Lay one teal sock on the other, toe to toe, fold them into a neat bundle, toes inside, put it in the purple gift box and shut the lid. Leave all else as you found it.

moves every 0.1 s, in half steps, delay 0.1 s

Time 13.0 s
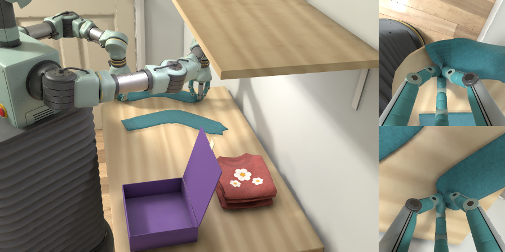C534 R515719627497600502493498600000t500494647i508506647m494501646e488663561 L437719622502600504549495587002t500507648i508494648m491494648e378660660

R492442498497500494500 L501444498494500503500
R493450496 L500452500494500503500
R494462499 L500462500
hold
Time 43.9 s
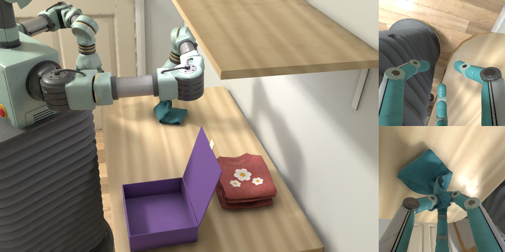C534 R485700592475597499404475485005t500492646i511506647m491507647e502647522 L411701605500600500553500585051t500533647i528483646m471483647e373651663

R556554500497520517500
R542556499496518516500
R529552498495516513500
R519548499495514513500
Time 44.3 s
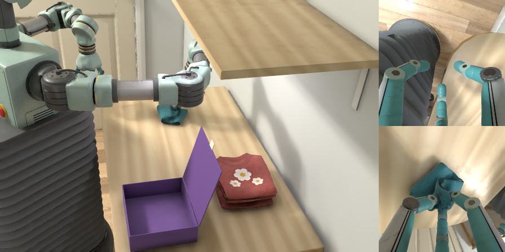C534 R494709591465594501406465496005t500492646i511506647m491507647e502652521 L411701605500600500553500585051t500533647i528483646m471483647e373651663

R512538500497510510500
R507528500498508508500
R503516499
hold
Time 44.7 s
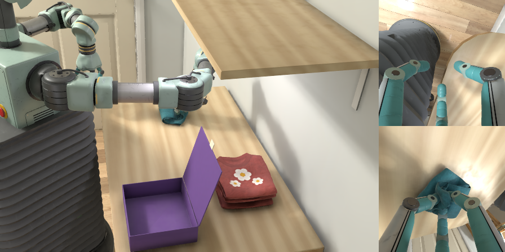C534 R497715591460592501408460502005t500492646i511506647m491507647e502656522 L411701605500600500553500585051t500533647i528483646m471483647e373651663

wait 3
Rt500525482i466481469m532480470
Rt500503494i487493488m511492488
Rt500477500i514509498m484508498
Rt500470501i524515500m474514500
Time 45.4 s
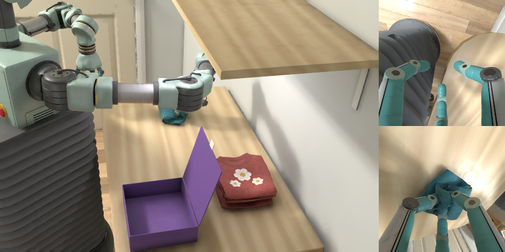C534 R497715591459591501409459502006t500491645i511506647m491506647e502657522 L411701605500600500553500585051t500533647i528483646m471483647e373651663

Rt500467502i528518501m470517502
Rt500483501i518511501m481511502
Rt500495500i507504500m493504500
hold
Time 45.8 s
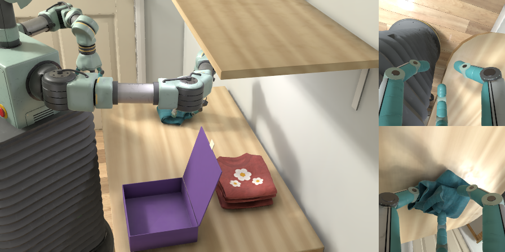C534 R497716591459591501409459502067t500458646i535521646m465520646e502657522 L411701605500600500553500585051t500533647i528483646m471483647e373651663

Ri499499500m501499500
R500496500t500501500
hold
R503494499
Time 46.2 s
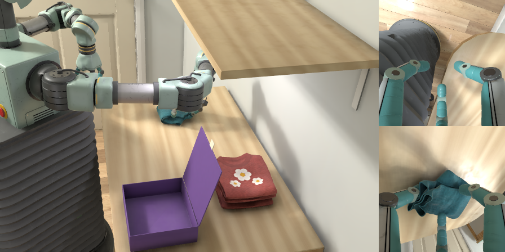C534 R497716591459591501409459502067t500458646i536521646m464521646e502657522 L411701605500600500553500585051t500533647i528483646m471483647e373651663

R503494499500500496500
R507492500499500490500
R510492499500500484500
R512490500500500479500
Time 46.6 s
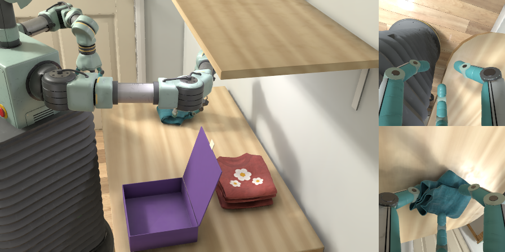C534 R498715591461592501408461502066t500459646i536521646m464520646e502657522 L411701605500600500553500585051t500533647i528483646m471483647e373651663

R514488499500500477500
R514488499501500475500
R514486499501500475500
R514482499500500477500
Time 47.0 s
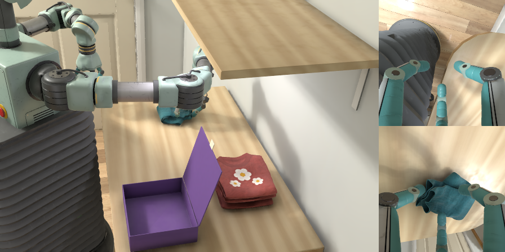C534 R500714591471596501404471502066t500459646i536521646m464520646e502654522 L411701605500600500553500585051t500533647i528483646m471483647e373651663

R512476500499500481500
R510468499499500486500
R496464500501496487500
R475458499502492485500
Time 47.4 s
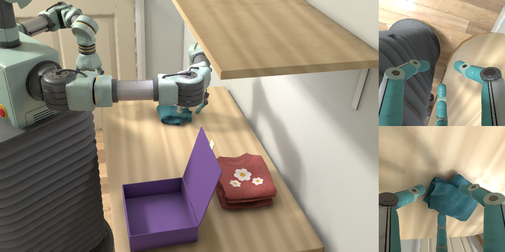C534 R503712591482598501402482502066t500459646i536521646m464520646e502652521 L411701605500600500553500585051t500533647i528483646m471483647e373651663

R442460501504484477500
R407466502505478468500
R381474503504472461500
R370482501503470458500
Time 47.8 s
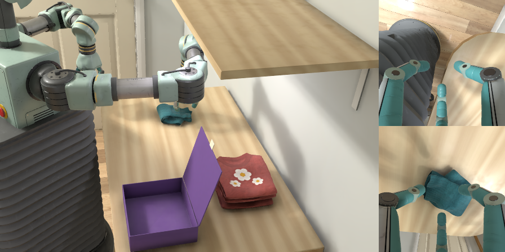C534 R498706591492600501400492496066t500459646i536521646m464520646e502648520 L411701605500600500553500585051t500533647i528483646m471483647e373651663

R382490501503474463500
R405494501504478470500
R436498500502486480500
R463498500
